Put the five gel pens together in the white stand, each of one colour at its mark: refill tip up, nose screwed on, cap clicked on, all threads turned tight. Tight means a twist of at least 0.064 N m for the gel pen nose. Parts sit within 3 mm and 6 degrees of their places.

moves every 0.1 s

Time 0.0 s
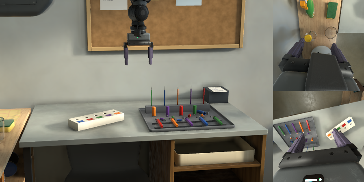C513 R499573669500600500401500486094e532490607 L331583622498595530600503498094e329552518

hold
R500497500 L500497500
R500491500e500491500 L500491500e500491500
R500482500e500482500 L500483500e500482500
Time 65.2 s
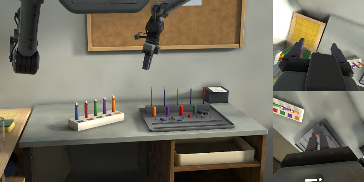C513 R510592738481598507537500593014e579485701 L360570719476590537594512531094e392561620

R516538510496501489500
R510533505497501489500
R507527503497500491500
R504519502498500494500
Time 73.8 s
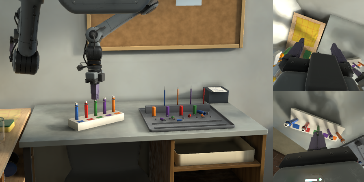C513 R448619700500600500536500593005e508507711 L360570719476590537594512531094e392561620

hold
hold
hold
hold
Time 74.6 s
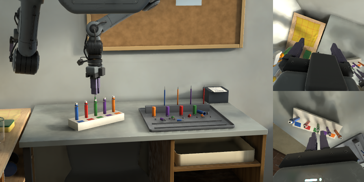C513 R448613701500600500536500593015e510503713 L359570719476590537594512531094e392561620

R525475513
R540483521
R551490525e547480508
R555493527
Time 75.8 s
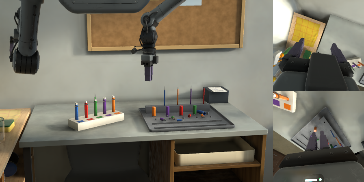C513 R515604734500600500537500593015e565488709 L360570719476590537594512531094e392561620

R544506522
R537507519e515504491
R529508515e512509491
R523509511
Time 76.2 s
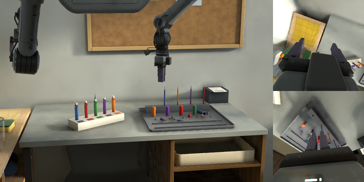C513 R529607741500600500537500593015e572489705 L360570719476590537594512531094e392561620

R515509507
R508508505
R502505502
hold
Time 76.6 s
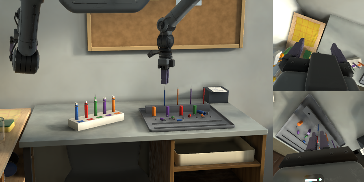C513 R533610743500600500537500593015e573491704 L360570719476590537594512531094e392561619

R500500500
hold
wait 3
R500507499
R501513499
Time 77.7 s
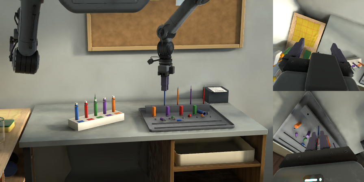C513 R533620743500600500537500593015e570496705 L360570719476590537594512531094e392561619

R501507500
R500504500
hold
hold
R500500500500500500485
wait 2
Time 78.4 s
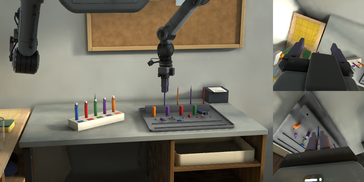C513 R533621743500600500537500593015e569498705 L360570719476590537594512531094e392561619

hold
hold
hold
hold
hold
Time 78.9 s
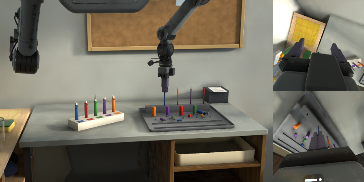C513 R533621743500600500537500593004e569498705 L360570719476590537594512531094e392561619

R500492500500500500497
R500482500500500500504
R500473501
R499466500500501500500
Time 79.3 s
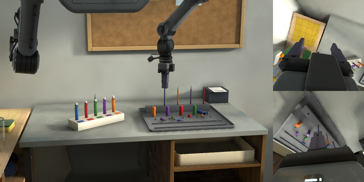C513 R533614743500600500537500593004e572493704 L360570719476590537594512531094e392561619

R492458496500507500500
R483453491499514500500
R471456485499523500500
R461461479499530499500e494487506
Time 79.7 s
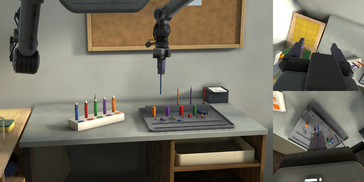C513 R526595739499600500556500583005e576485703 L360570719476590537594512531094e392561619

R454469475499532499500e487492510
R450475474500532500500e480498513
R447480473500532500500e473501516
R447484473499532500500e466503518
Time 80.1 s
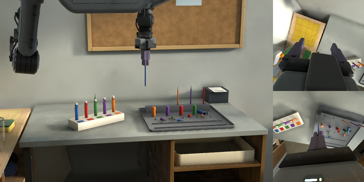C513 R505583728500600501588500548005e568483708 L360570719476590537594512531094e392561620

R446488472499533500500e459496520
R446490471500533500500e455493519
R446492471500533500500e450491517
R445495471499533501500e443488515
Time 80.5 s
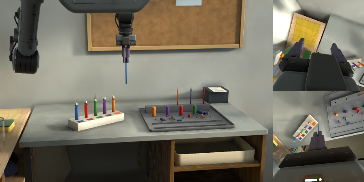C513 R484578717500600501600500506005e548481716 L360570719476590537594512531094e392560619

R446498472499533500500e441493511
R447499472500532500500e441496505 Le501499500
R445501472500532500500e439501501
R445505472500533500500e442509496 Le501497499
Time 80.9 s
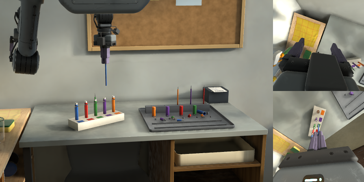C513 R457578703500600500588500453005e522479719 L360570719476590537594512531094e392561620

R448508472500533500500e446510492
R452509475500533501500e449506489
R459513479500532500500e457513487 Le501499499
R465515482500532500500e465520486
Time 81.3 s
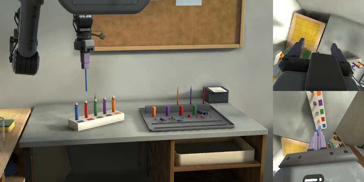C513 R436582692501600500555500417005e499484714 L360570719476590537594512531094e392561620

R473517486500529501500
R482517490500525501500
R490514495500518500500
R495511498500511500500
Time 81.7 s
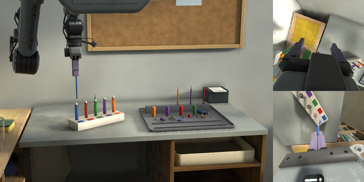C513 R428589687500600500521500402005e491492709 L360570719476590537594512531094e392561620

R499507500500506500500
R500502500
hold
hold
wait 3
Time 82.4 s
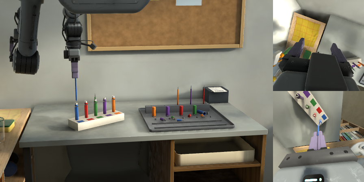C513 R427591687500600500515500401005e491494709 L360570719476590537594512531094e392561620

R501501495501500501500
R502501491
R502502492
R501503495
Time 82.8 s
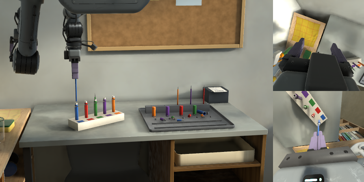C513 R428591685499600501515501401005e491495709 L360570719476590537594512531094e392561620

R500504497
R500504499
R500505500
R500505500
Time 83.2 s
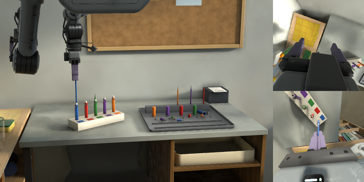C513 R428593684499600500515501401005e491496708 L360570719476590537594512531094e392561620

R500503500
hold
hold
R500507500
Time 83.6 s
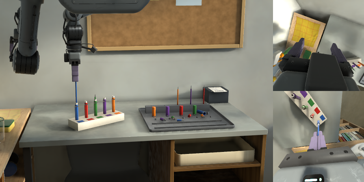C513 R428594684499600500516501401005e491496708 L360570719476590537594512531094e392561620

R500515500
R500524500
R500532500
R500536500e496517492
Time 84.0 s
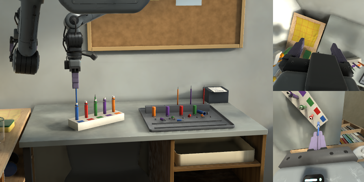C513 R428604684500600500516500401005e490502706 L360570719476590537594512531094e392561620

R500535500e499522491
R500529500e503524491
R500523500e502519492
R500514501
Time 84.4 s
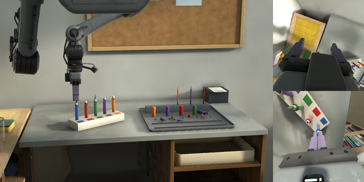C513 R428617684499600500515500401005e490511702 L360570719476590537594512531094e392561620

R500507500
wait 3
R500500500500500500510
hold
hold
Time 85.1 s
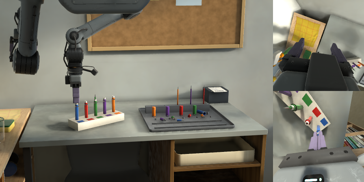C513 R428619684499600500516501401005e489513701 L360570719476590537594512531094e392561620

hold
hold
hold
hold
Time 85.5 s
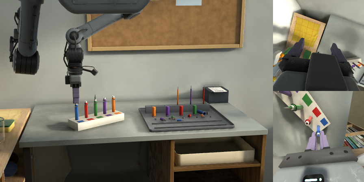C513 R428619684499600500516501401015e489513701 L360570719476590537594512531094e392561620

hold
hold
R500492500
R501483501
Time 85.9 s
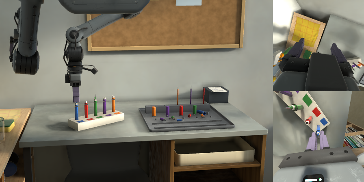C513 R428617684499600500516501401015e490512702 L360570719476590537594512531094e392561620

R505477503
R512476506
R527483514
R542491521
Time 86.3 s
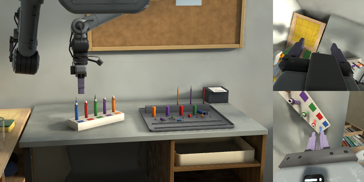C513 R436608688499600501515501401015e497507708 L359570719476590537594512531094e392561620

R552496526e549487520
R554498527e552485517
R554498527
R555499527
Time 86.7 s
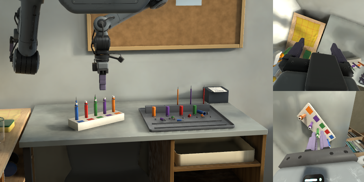C513 R460607700499600501516501401015e519501715 L360570719476590537594512531094e392561620

R554499527
R554500527e551485501
R555500527
R555500527
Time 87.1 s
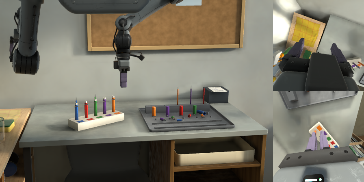C513 R481607711499600501516501401015e542496715 L360570719476590537594512531094e392561620

R554500527500501500500
R554501528e541486489
R555501528e536487488
R555501527e536491485
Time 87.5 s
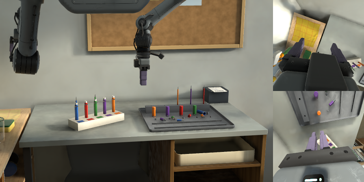C513 R505607723499600501515501401015e561490711 L360570719476590537594512531094e392561620

R554501527e536501481
R554501527
R552502525
R549502525500500499500
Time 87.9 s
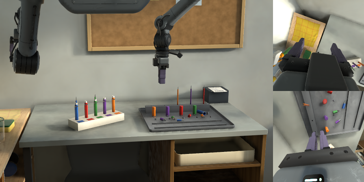C513 R531608736499600500515500401015e575489703 L360570719476590537594512531094e392561620

R543503522
R537503519
R530503515e507505494
R524503512e506506494
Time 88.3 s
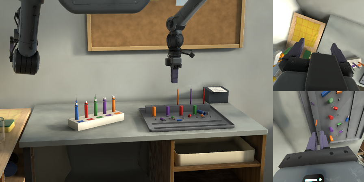C513 R547609744500600500515500401015e580490700 L360570719476590537594512531094e392561620

R517503508500501500500
R511503505
hold
R501501500
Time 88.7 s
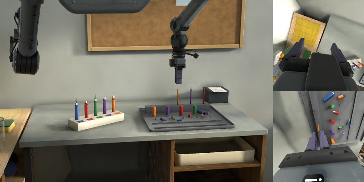C513 R551610746500600500514500401015e580491699 L360570719476590537594512531094e392561620

hold
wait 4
R499506500
R498513500
R498518500
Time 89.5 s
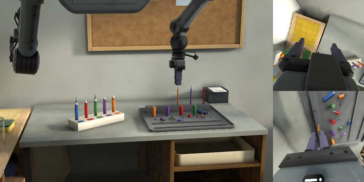C513 R550613746500600500514500401015e579493699 L360570719476590537594512531094e392561620

R499518500
R501516500
R500512500
R500507500
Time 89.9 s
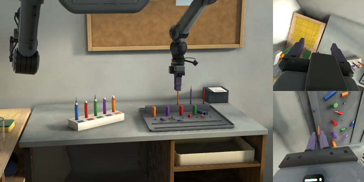C513 R550620746500600500514500401015e576497700 L360570719476590537594512531094e392561620

R500504500
hold
hold
R500500500500500500485
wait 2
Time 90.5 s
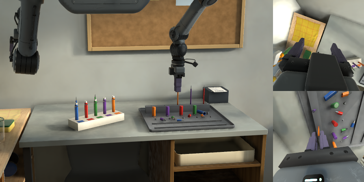C513 R550621746500600500514500401015e576498701 L360570719476590537594512531094e392561620

hold
hold
hold
hold
hold
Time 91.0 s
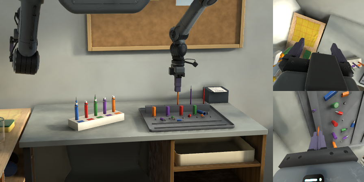C513 R550621746500600500514500401004e576498701 L360570719476590537594512531094e392561620

R500492500500500500504
R500484500
R500475501
R496471499e508481499
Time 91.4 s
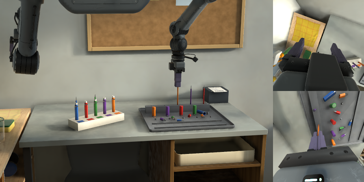C513 R550613746500600500514500401005e579494699 L360570719476590537594512531094e392561620

R480473494
R463479489
R451484485
R447485484
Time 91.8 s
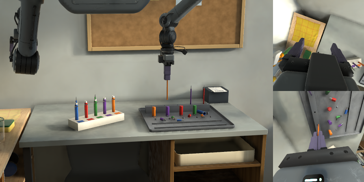C513 R533604741500600500514500401005e578489701 L360570719476590537594512531094e392561620

R446485483500499500500
R446486483e476498516
R446488483e471497518
R446488484
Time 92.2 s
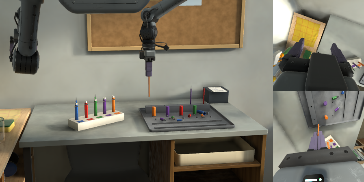C513 R509598733500600501515501401005e568488708 L360570719476590537594512531094e392561620

R446489483
R446489483
R448490484
R452491485499499500500e461501512
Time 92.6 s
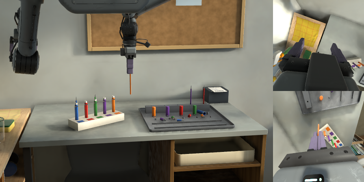C513 R486593726500600500515500401005e553490714 L360570719476590537594512531094e392561620

R458493487e465500509
R464494489e470501506
R471496491e475502504
R477498493e479501503
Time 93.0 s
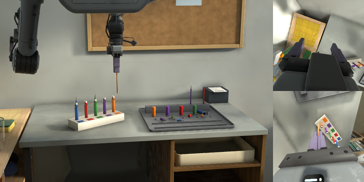C513 R471591721500600500516500401005e539491717 L360570719476590537594512531094e392561619

R484499495
R489500497
hold
hold
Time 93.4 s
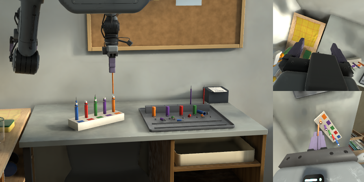C513 R467591720500600500516500401005e534491717 L360570719476590537594512531094e392561620

R500500500
hold
hold
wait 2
R501501495501500501500
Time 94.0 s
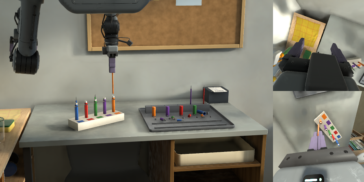C513 R467591720500600500516500401005e534491717 L360570719476590537594512531094e392561620

R502501491
R502502491
R501502494
R500504498
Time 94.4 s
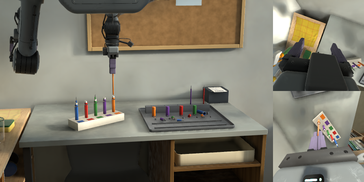C513 R468592716499600501516501401005e535492717 L360570719476590537594512531094e392561620

R500505500
R500505500
R500505500
hold
